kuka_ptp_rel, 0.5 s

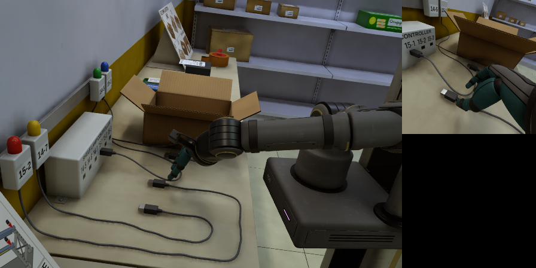R joints 85 -65 96 115 24 52 118, 455 62 49, 49 -10 -87, -21 -98 0, 16, tips 12 19 105, 13 60 105, 6 36 62. Torso joints 448. Base. Camera 517 759 492, -15 -89 -44, -99 11 12

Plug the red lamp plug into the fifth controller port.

PTP_REL {A1 6.05, A2 -2.00, A3 3.93, A4 -4.00, A5 1.62, A6 -1.98, A7 0.11}
GRIP(8.0)
SET_thumb({thumb_x 0.9, thumb_y 7.7, thumb_z -2.0})
SET_index({index_x 1.1, index_y -5.3, index_z -1.0})
SET_middle({middle_x 0.0, middle_y -0.1, middle_z -1.2})
